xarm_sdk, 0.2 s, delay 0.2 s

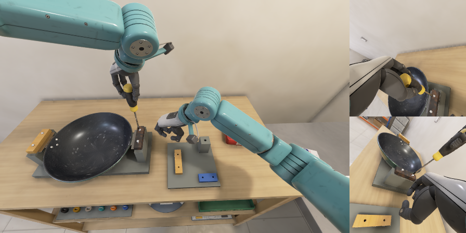R 457 0 142, 0 0 -100, 49 87 0, 6, tips 17 32 106, 18 63 108, 6 43 75. L 516 119 301, 0 0 -100, -63 -78 0, 23, tips 16 -26 124, 24 -64 126, 6 -63 125. Base. Head -3 46. Camera 145 -4 576, 70 -4 -72, -5 -100 0
right.set_servo_cartesian([456.9, 0.5, 141.8, -179.9, 0.0, 150.9])
right.set_gripper_position(57)
right.move_thumb(17.3, 31.6, 106.3)
right.move_index(18.1, 62.6, 108.1)
right.move_middle(6.2, 43.4, 74.6)
left.set_servo_cartesian([516.0, 118.8, 301.1, 179.9, 0.3, -38.9])
left.set_gripper_position(200)
left.move_thumb(16.0, -25.9, 124.4)
left.move_index(23.8, -64.2, 125.8)
left.move_middle(5.9, -62.8, 125.4)
base.move(0.0, 0.0, 0.0)
head.move(-2.9, 45.7)

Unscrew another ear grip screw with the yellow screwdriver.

right.set_servo_cartesian([457.2, 0.4, 141.7, -179.9, 0.1, 150.9])
right.set_gripper_position(54)
right.move_thumb(17.4, 30.7, 106.6)
right.move_index(18.0, 62.2, 108.4)
right.move_middle(6.2, 43.4, 75.0)
left.set_servo_cartesian([515.4, 116.1, 301.2, 179.8, 0.4, -93.1])
left.set_gripper_position(68)
left.move_thumb(19.0, -47.9, 117.9)
left.move_index(21.8, -51.7, 121.8)
left.move_middle(5.7, -54.3, 121.8)
